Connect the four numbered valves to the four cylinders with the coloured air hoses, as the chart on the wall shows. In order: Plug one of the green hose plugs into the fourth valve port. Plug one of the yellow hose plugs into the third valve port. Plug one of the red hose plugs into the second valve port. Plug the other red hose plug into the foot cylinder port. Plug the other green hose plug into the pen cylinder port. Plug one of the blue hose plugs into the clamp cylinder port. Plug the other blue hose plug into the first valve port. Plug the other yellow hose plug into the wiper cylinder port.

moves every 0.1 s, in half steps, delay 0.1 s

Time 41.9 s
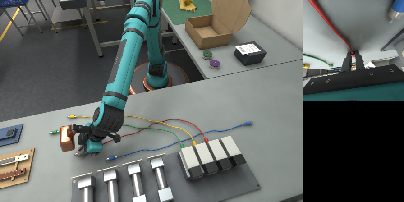C553 R425653306437574477533500406013

R527450503500484500500
R549446505500470500500
R569450505499458502500
R578460506500454500500
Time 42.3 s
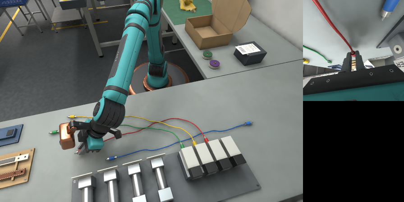C553 R429647306438574473540500409013

R582470506500450500500
R585476507500450500500
R586480507498450499500
R586484506498450499500
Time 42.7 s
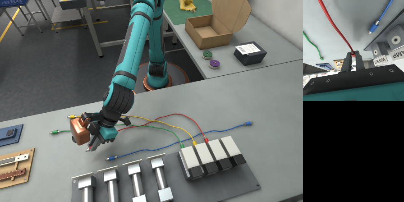C553 R442641306448574457564501423013

R585488506499450499500
R586488508500450500500
R587490508500450500500
R587492507500448500500
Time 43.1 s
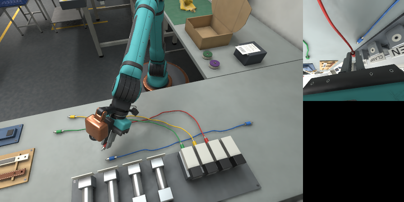C553 R456639307462573444583501444013

R586494506501448497500
R588496507501450497500
R588498506499450498500
R590500506499450498500
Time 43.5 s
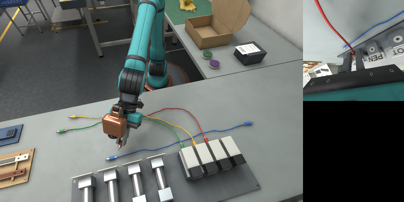C553 R470639308479574436595501470013

R590504506500448498500
R590506506500448498500
R589512502500450498500
R582516499500454498500
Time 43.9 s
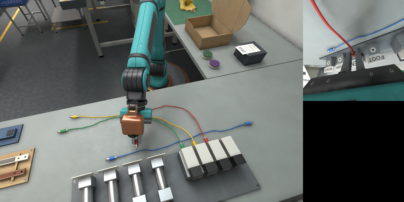C553 R485640309499574433600501499013

R566522494500464498500
R547524492500474498500
R526516492
R511508496500494500500
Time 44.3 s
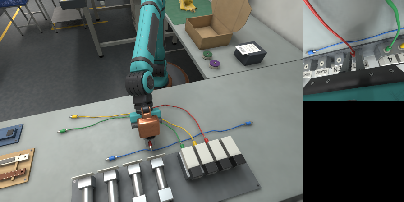C553 R497643308514574434598500521013

hold
hold
hold
R503498495
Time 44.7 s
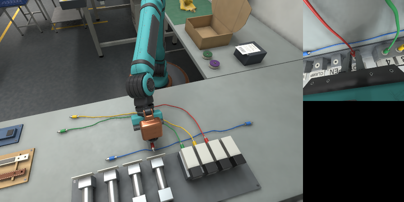C553 R498644307516574434597500523013

R505498489
R504500483
R505498481
R505496481
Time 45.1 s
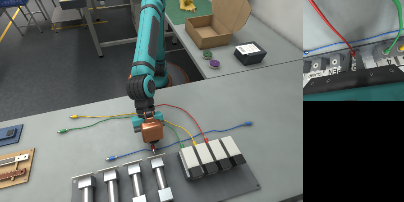C553 R499645305516574435597500523013

R505496481
R504498483
R505498481
R505496481
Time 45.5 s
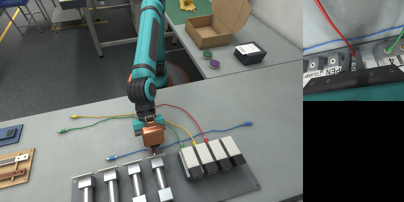C553 R499645302516574435597500523013

R505496481
R507496479
R505496479
R505496481
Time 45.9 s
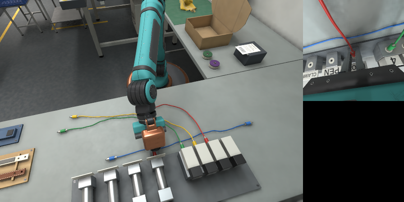C553 R500644300515575436597500524013

R503498486
R502498499
R501498504
R501498506
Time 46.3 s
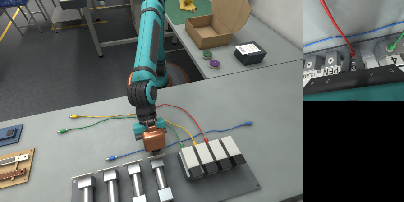C553 R500644299515575435597500523013

hold
hold
R501496504500500500517
R501496502
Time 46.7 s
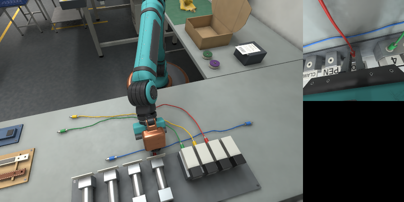C553 R500644299515574434597500523013

hold
R500496502
R498486508
R492470515500502500500
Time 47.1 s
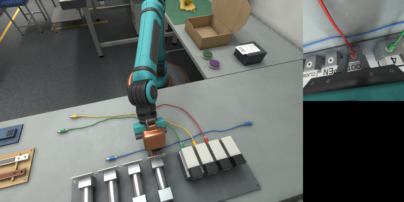C553 R500644299515574434597500523030

R473452526500510500500
R449442535500522500500
R424446538500534500500
R410458536500542500500
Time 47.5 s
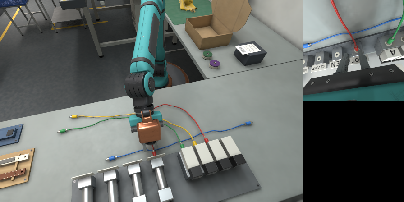C553 R495637303511574434599500516030

R403470533500546500500
R397480531500548500500
R396484531500548500500
R396486531500548502500
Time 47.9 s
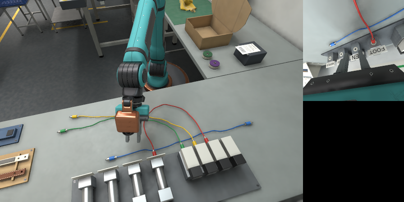C553 R479632308494574433600499490030

R397490532500548502500
R398492531498548502500
R398496530499548502500
R396496530501550502500
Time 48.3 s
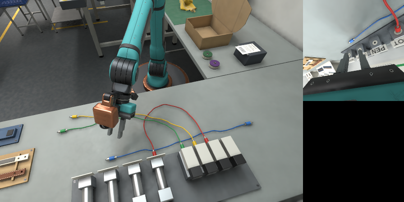C553 R462631313476574437593499464030

R398498530500550500500
R396500530500550500500
R398500532501548502500
R399500530501548502500
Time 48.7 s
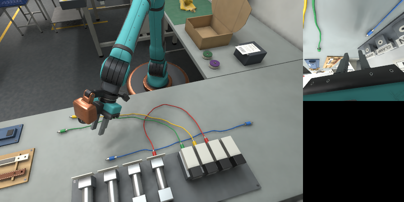C553 R444631318460574446580499440030

R399502531500548503500
R400506530500550503500
R398508530500550503500
R398508530502550501500
